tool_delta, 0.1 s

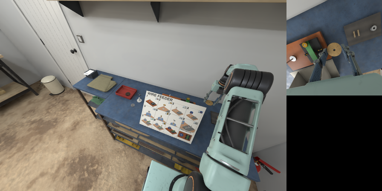R 544 586 512, 1 100 2, 87 0 -49, 54. Base. Camera 1543, 0 71 70, 100 0 0

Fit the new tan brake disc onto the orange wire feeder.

R498463486501500491490 B500500500
